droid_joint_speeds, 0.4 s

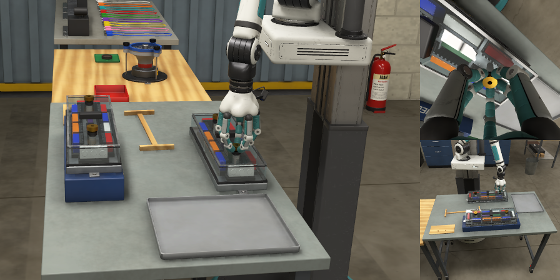R joints -61 38 120 0 22 -16, 273 384 942, 0 0 -100, 22 98 0, 22, tips 0 -19 146, 17 -6 146, 11 15 145, -11 15 146, -17 -6 145. Torso joints 836. Base. Camera 540 2069 1583, -11 -93 -35, -99 10 5

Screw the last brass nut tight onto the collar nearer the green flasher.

[0.00, 0.00, 0.00, 0.02, -0.01, 1.95, 0.95, 0.000, 0.000, 0.000, 0.002, 0.003, 0.000, 0.000, 0.000, 0.000, -0.002, -0.003, -0.002, 0.000, 0.000, 0.000, 0.000, 0.000, 0.000, 0.000]
